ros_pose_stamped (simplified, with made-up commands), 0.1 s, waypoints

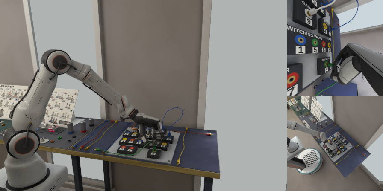R 454 -470 921, -47 -40 -79, 65 -76 0, 0, tips 24 52 155, 26 79 157, 9 61 105, -14 57 94, -31 55 85. Base. Camera -541 -717 1477, 92 28 -26, 29 -96 -2
pose: {position: {x: 0.4535, y: -0.4705, z: 0.9207}, orientation: {x: 0.888, y: 0.327, z: -0.304, w: 0.111}}
gripper: {position: 0.0000}
thumb: {thumb_x: 0.0241, thumb_y: 0.0522, thumb_z: 0.1548}
index: {index_x: 0.0262, index_y: 0.0785, index_z: 0.1573}
middle: {middle_x: 0.0089, middle_y: 0.0611, middle_z: 0.1052}
ring: {ring_x: -0.0142, ring_y: 0.0567, ring_z: 0.0939}
little: {little_x: -0.0306, little_y: 0.0555, little_z: 0.0846}
base: {forward: 0.0000, left: 0.0000, turn_left: 0.000}

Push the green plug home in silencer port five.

pose: {position: {x: 0.4544, y: -0.4696, z: 0.9150}, orientation: {x: 0.888, y: 0.327, z: -0.304, w: 0.111}}
thumb: {thumb_x: 0.0241, thumb_y: 0.0563, thumb_z: 0.1548}
index: {index_x: 0.0267, index_y: 0.0711, index_z: 0.1564}
middle: {middle_x: 0.0088, middle_y: 0.0614, middle_z: 0.1056}
ring: {ring_x: -0.0143, ring_y: 0.0568, ring_z: 0.0938}
little: {little_x: -0.0303, little_y: 0.0555, little_z: 0.0846}
base: {forward: -0.0001, left: 0.0007, turn_left: 0.000}
